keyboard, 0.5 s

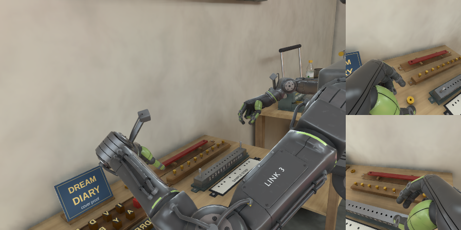R 279 367 1039, -47 71 -53, -74 1 67, 20, tips 15 30 124, 24 65 125, 6 64 125, -10 40 66, -21 39 60. L -79 355 696, 59 70 39, 55 0 -84, 24, tips 15 -19 124, 15 -75 125, 6 -43 75, -10 -40 66, -21 -39 60. Base. Camera 538, -2 29 96, 100 8 0

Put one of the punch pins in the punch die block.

R> a41 f36 w51 i14 e1 l11
